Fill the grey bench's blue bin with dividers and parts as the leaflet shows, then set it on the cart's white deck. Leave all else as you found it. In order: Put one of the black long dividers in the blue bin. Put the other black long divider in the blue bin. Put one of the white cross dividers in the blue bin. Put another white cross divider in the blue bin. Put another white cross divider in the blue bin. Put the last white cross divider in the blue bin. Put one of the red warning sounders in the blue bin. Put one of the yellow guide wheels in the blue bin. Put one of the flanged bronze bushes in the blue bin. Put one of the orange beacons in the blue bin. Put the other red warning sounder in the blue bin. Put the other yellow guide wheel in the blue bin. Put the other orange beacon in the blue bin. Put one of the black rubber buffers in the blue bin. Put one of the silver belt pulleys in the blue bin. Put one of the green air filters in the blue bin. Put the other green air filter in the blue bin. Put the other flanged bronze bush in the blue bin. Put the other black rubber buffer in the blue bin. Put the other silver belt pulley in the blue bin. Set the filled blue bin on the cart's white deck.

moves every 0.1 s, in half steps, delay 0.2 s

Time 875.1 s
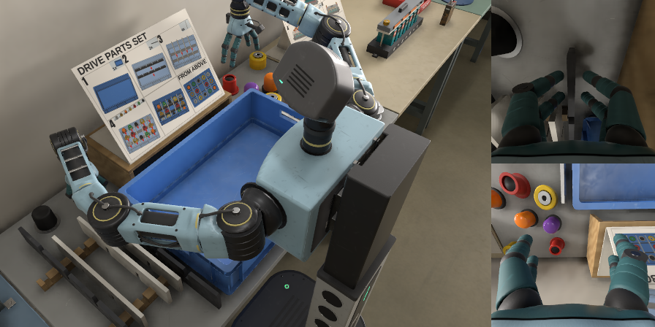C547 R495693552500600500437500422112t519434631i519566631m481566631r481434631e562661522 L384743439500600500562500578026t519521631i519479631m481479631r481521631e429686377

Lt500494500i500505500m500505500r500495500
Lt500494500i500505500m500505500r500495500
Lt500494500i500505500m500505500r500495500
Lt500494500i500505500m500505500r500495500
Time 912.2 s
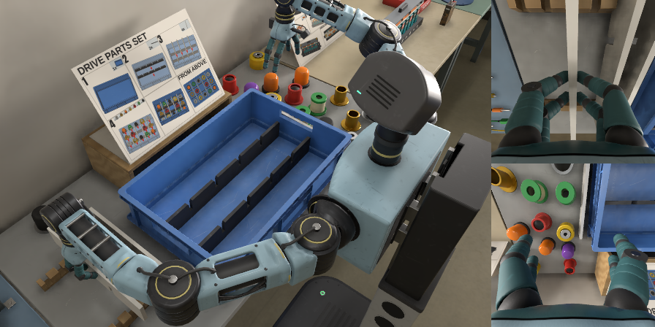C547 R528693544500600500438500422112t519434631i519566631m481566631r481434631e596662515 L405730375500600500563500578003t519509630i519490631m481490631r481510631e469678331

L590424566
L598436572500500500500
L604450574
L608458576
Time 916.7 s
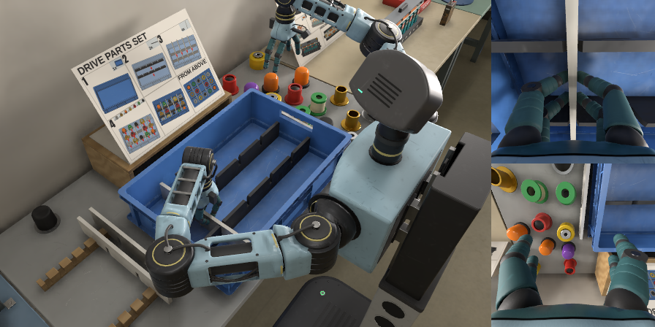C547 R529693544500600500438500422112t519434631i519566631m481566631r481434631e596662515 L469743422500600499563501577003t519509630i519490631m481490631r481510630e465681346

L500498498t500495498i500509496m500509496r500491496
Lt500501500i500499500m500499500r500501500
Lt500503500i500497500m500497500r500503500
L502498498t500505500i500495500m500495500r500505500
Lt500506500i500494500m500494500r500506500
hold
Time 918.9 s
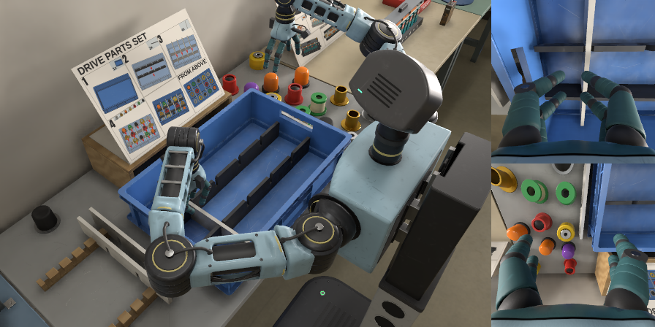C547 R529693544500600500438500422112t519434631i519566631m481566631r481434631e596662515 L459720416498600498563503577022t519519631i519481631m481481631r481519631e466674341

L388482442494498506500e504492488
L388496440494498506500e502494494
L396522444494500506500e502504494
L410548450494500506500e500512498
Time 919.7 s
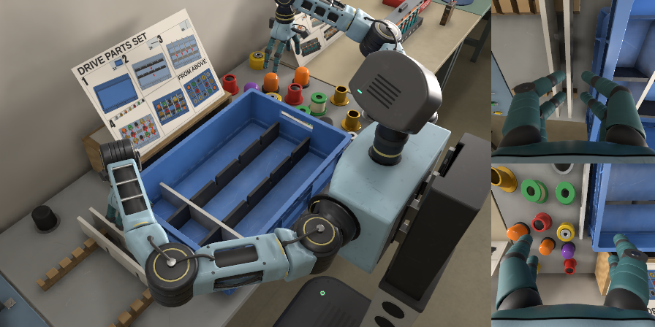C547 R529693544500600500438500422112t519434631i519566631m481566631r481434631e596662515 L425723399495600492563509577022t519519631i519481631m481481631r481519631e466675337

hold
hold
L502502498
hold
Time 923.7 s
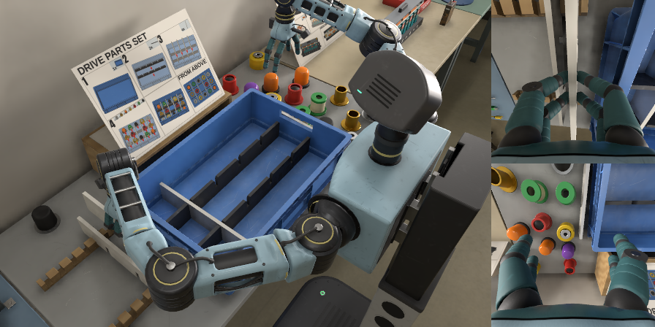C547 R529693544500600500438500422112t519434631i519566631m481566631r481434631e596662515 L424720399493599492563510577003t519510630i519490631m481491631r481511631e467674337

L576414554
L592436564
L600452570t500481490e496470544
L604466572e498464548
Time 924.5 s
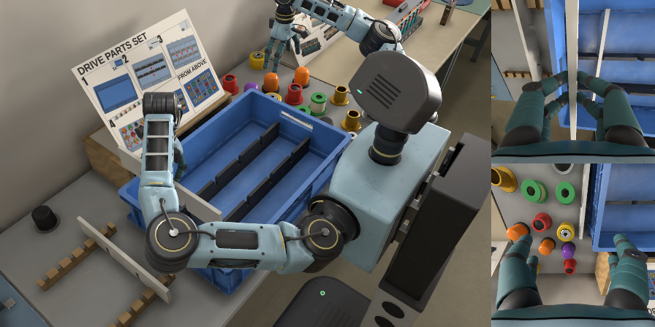C547 R529693544500600500438500422112t519434631i519566631m481566631r481434631e596662515 L454699420493599492563511577003t519510630i519490631m481491631r481511631e466662350

L608500574502498496500e506480576
L608504574
L604508572
L590518562504500498500
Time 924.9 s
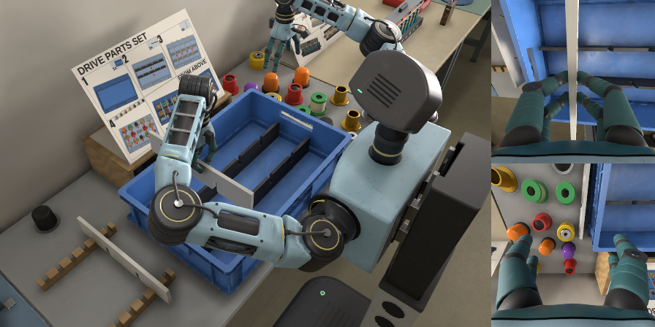C547 R529693544500600500438500422112t519434631i519566631m481566631r481434631e596662515 L470699432494600492562510577003t519510630i519490631m481491631r481511631e467658359

L572526550504500496500
L548530532
L526528516
L512518504
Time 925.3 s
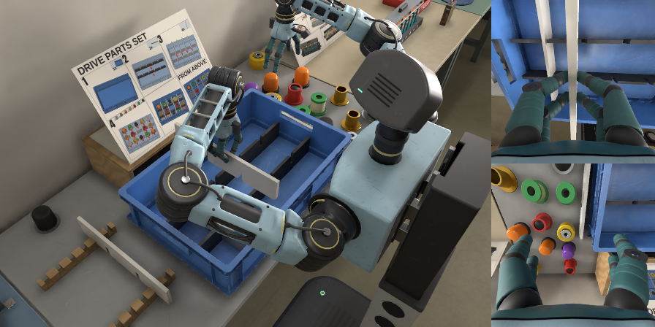C547 R529693544500600500438500422112t519434631i519566631m481566631r481434631e596662515 L486703443495600494562508578003t519510630i519490631m481491631r481511631e469657373

hold
hold
hold
hold
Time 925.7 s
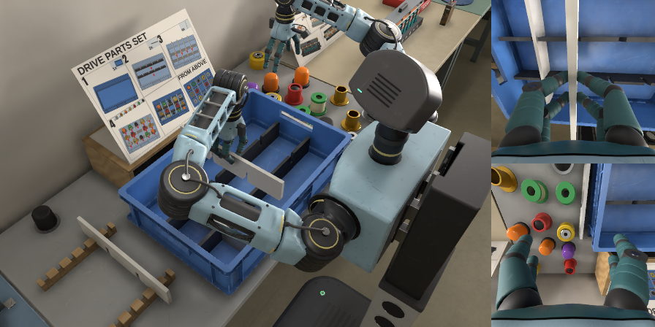C547 R529693544500600500438500422112t519434631i519566631m481566631r481434631e596662515 L487705444495600494562508578003t519510630i519490631m481491631r481511631e469658374

L500510498502502500500
L498524496
L498546496502502500500
L500562496504502502500
L502572496
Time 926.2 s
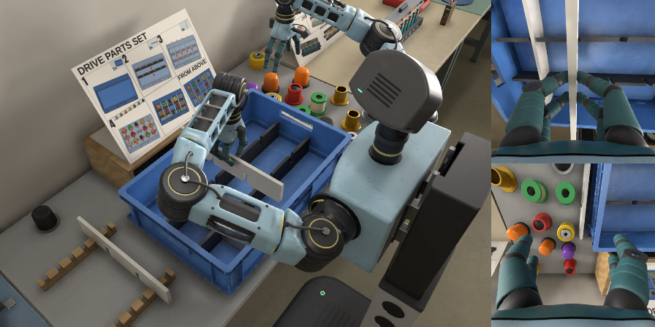C547 R529693544500600500438500422112t519434631i519566631m481566631r481434631e596662515 L487708444495600495563507577003t519510630i519490631m481491631r481511631e469659373

L502574496504502504500
L502564496e496520500
L502552496
L502540496502500502500
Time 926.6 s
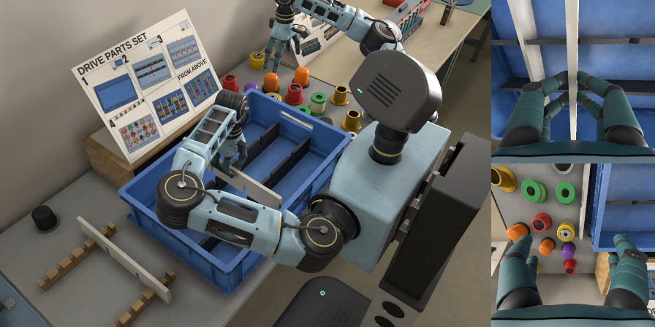C547 R529693544500600500438500422112t519434631i519566631m481566631r481434631e596662515 L487720444494600496564507577003t519510630i519490631m481491631r481511631e467664373

L502536496
L502534496502500502500
L500534496t500482491i500531479r500469480
L500530498
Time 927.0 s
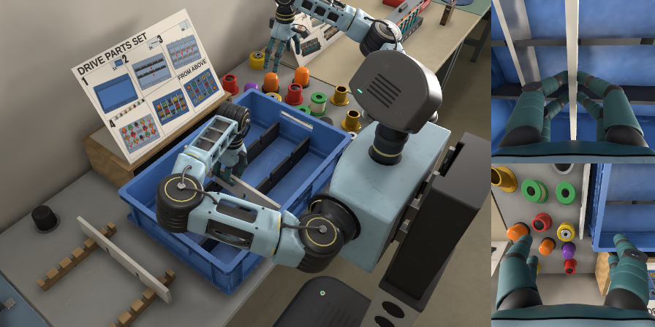C547 R529693544500600500438500422112t519434631i519566631m481566631r481434631e596662515 L487728444493600497564507577003t519510630i519490631m481491631r481511631e467667373

L500526498
L502522496
L502522496
L504522496
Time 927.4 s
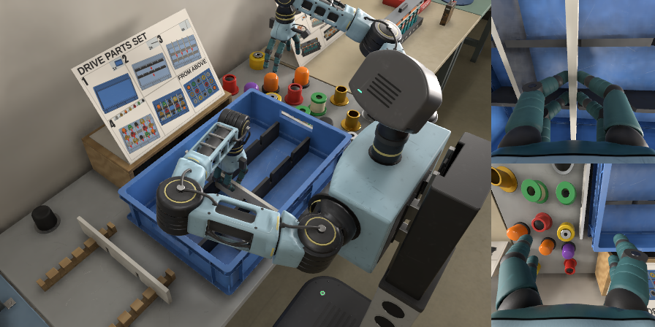C547 R529693544500600500438500422112t519434631i519566631m481566631r481434631e596662515 L487734444492600497564507577003t519510630i519490631m481491631r481511631e466670373

L504524496
L502524496
L500524496500500498500
L498524500496500494500
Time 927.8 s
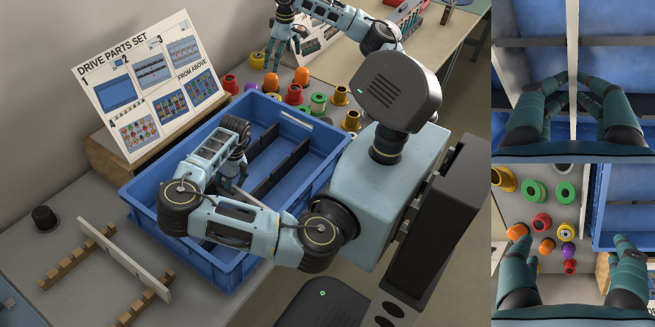C547 R529693544500600500438500422112t519434631i519566631m481566631r481434631e596662515 L487739443492600497564507577003t519510630i519491631m481491631r481511631e466672373

L496522502496500492500
L496516502496500494500
hold
L500502498
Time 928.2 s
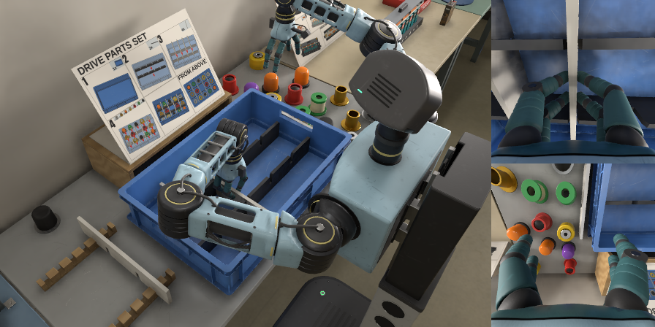C547 R529693544500600500438500422112t519434631i519566631m481566631r481434631e596662515 L487743444496600495564506577003t519510630i519491631m481491631r481511631e466674374

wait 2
L500500498t500491496i500517491m500518491r500483492
L500498498t500501500i500500501m500499500r500500501
Lt500502500i500498500m500498500r500502500
Lt500504500i500496500m500496500r500504500
Lt500505500i500494499m500493499r500505499
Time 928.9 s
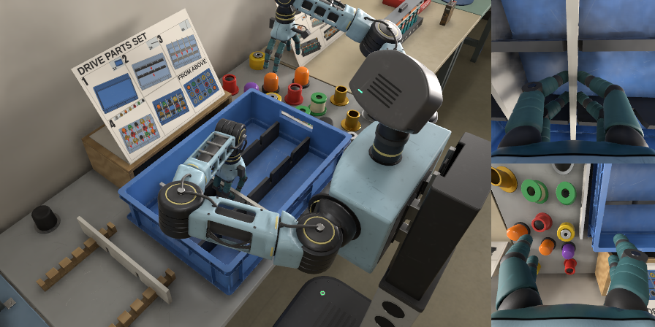C547 R529693544500600500438500422112t519434631i519566631m481566631r481434631e596662515 L487743444497600495564506577007t519512631i519489632m481489631r481512631e466674375

Lt500506500i500493499m500493499r500506499
Lt500503500i500496500m500495500r500503500
L502496498t500505500i500495500m500495500r500505500
L502484498
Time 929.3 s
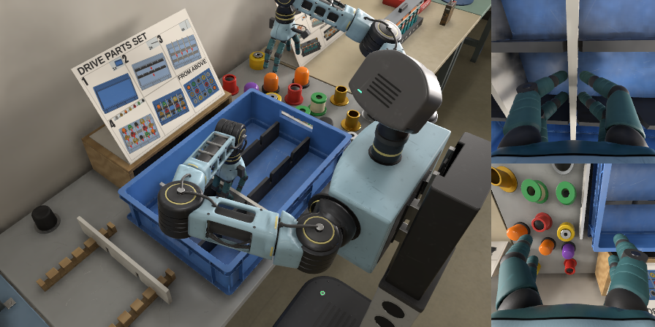C547 R529693544500600500438500422112t519434631i519566631m481566631r481434631e596662515 L487743444496600495564506577019t519518631i519483631m481483631r481518631e466674375

L500466496m500497500
L488436488i500498500
L474414476
L450408458502498500500
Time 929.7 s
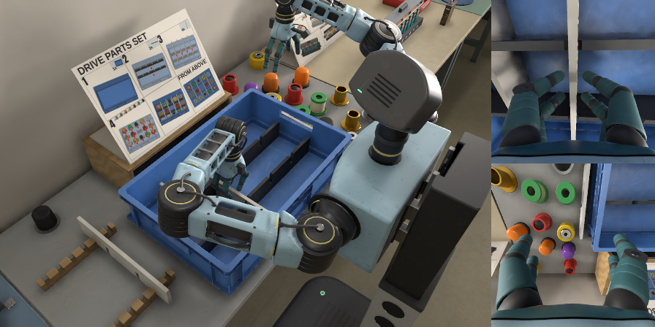C547 R529693544500600500438500422112t519434631i519566631m481566631r481434631e596662515 L487739444496600495564506577025t519521631i519480631m481480631r481521631e466673374

L428416442
L410432428
L400446420500500498500e500484412
L396460416
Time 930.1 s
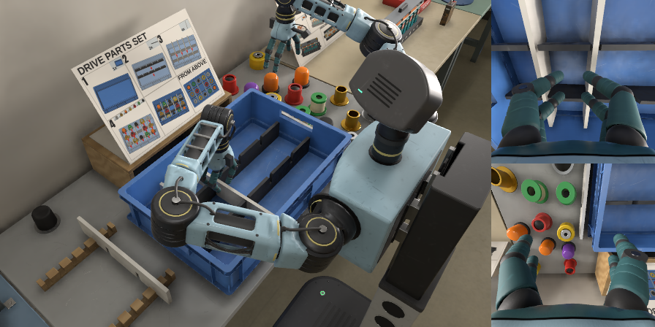C547 R529693544500600500438500422112t519434631i519566631m481566631r481434631e596662515 L477724437496600496563505577026t519521631i519479631m481479631r481521631e465668365

L394470414500500498500
L394478414
L392484414502500500500
L390488414
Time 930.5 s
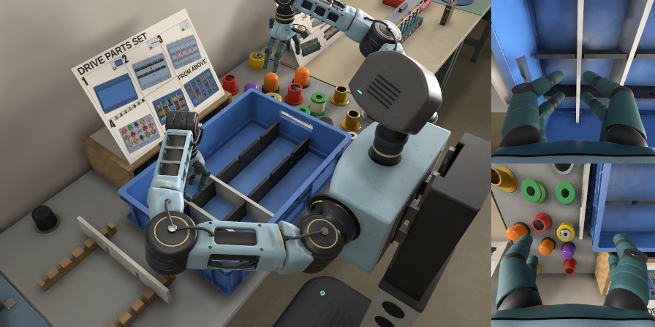C547 R529693544500600500438500422112t519434631i519566631m481566631r481434631e596662515 L459717423498600497564504577026t519521631i519479631m481479631r481521631e465666349

L390490412502498500500
L390496412
L392508412500498498500
L398526416500500498500e506508480
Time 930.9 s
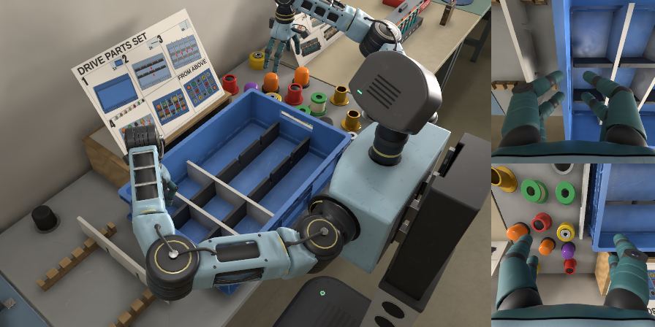C547 R529693544500600500438500422112t519434631i519566631m481566631r481434631e596662515 L437715406499600499563501578026t519521631i519479631m481479631r481521631e467669337

L406546422
L426562438502500502500
L450572458
L474562476
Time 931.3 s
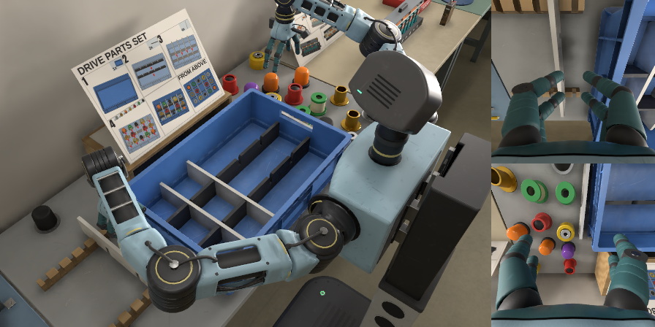C547 R529693544500600500438500422112t519434631i519566631m481566631r481434631e596662515 L422720394501600500563500578026t519521631i519479631m481479631r481521631e468670334

L488546488
hold
L502510498
hold
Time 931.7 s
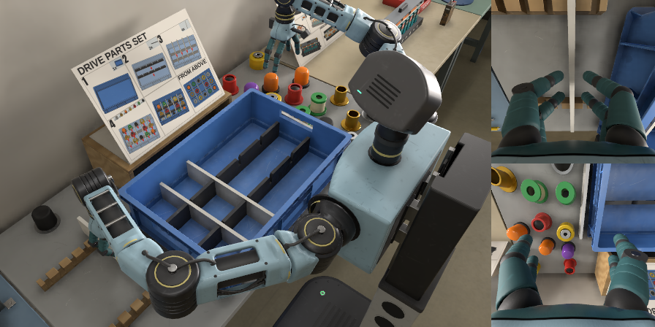C547 R529693544500600500438500422112t519434631i519566631m481566631r481434631e596662515 L417730390500600500563500578026t519521631i519479631m481479631r481521631e468674333

hold
hold
L502512498
L502524498
L502540498
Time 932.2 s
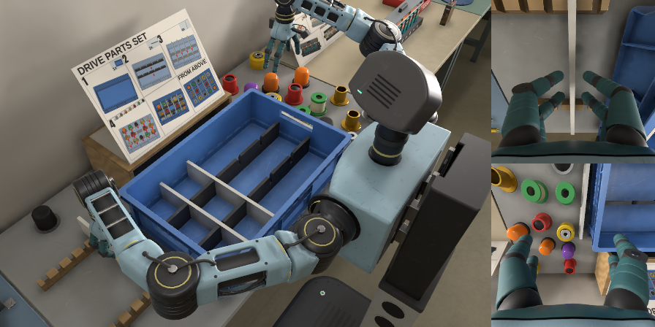C547 R529693544500600500438500422112t519434631i519566631m481566631r481434631e596662515 L417731390500600500563500578026t519521631i519479631m481479631r481521631e468674333

L502546498
L502544496
L502534496
hold
